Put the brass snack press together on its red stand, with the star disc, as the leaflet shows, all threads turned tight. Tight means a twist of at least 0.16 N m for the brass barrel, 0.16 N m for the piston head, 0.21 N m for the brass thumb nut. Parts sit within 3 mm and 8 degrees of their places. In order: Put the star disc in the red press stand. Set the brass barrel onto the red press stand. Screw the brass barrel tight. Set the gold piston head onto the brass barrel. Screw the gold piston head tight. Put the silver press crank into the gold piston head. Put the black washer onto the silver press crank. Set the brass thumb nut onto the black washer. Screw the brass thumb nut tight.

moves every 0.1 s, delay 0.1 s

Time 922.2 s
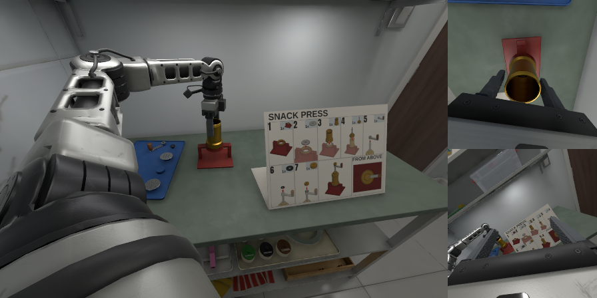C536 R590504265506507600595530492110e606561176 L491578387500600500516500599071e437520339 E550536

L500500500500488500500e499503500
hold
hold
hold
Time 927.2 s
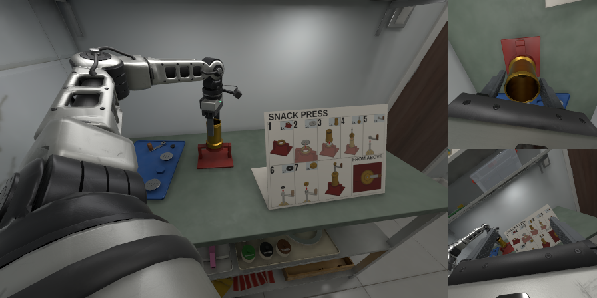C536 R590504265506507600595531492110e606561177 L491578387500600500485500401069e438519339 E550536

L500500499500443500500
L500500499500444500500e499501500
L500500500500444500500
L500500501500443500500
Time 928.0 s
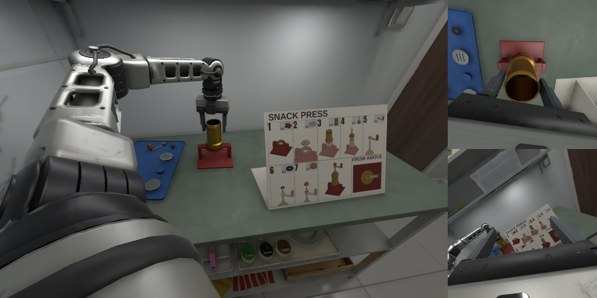C536 R590504265506507600595530493110e606561176 L491578387500600500600500496069e438518339 E550536

L500500500500444500500
L500500500500444500500e500501500
L500500500500443500500
L500500500500445500500
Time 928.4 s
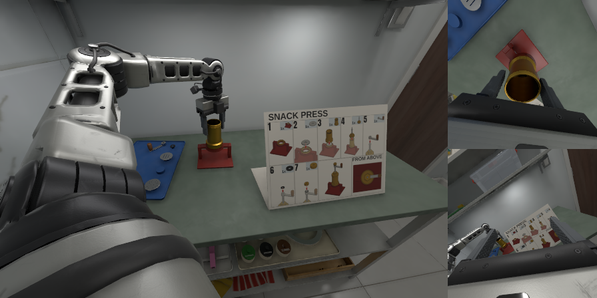C536 R590504265506507600595530492110e606561176 L491578387500600500570500571069e438518339 E550536

L500500500500454500500
L500500500500466500500
L500500500500482500500
L500500500500494500500
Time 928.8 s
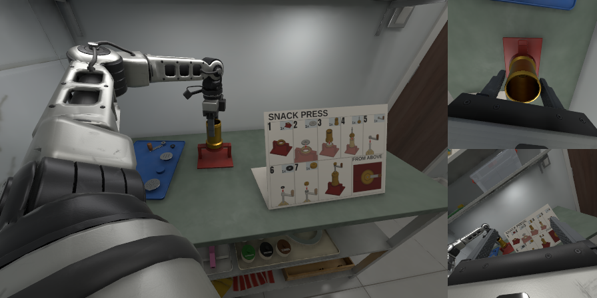C536 R590504265506507600595531492110e606561177 L491578387500600500510500599069e438517338 E550536

hold
L500500500500500500483
hold
hold
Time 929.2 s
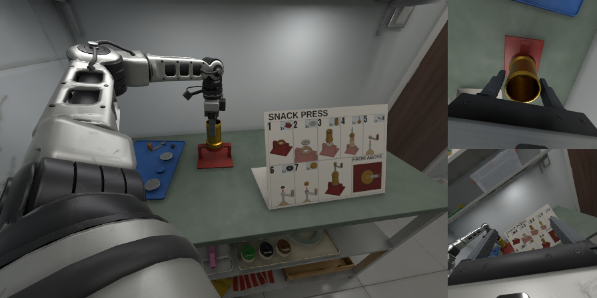C536 R590504265506507600595531493110e606561177 L491578387500600500504500600060e438516338 E550536

hold
L500500500500504500500
L500500500500524500493
L500500500500544500500
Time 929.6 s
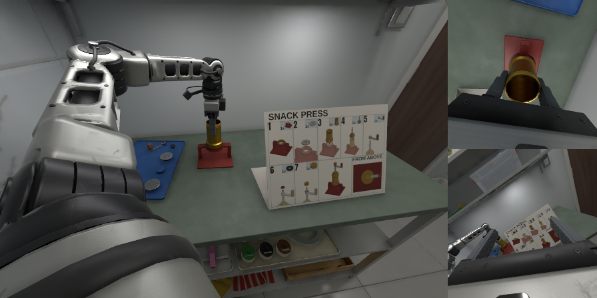C536 R590504265506507600595531492110e606561176 L491578387500600500507500600058e438516338 E550536

L500500500500554500500e499505501
L500500500500556500500
L500500500500557500500
L500500500500557500500
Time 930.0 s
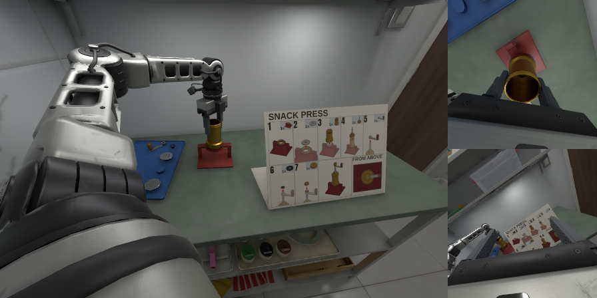C536 R590504265506507600595531493110e606561177 L491578387500600500571500570058e438518339 E550536

L500500500500556500500
L500500500500556500500e499505501
L500500500500556500500
L500500500500556500500
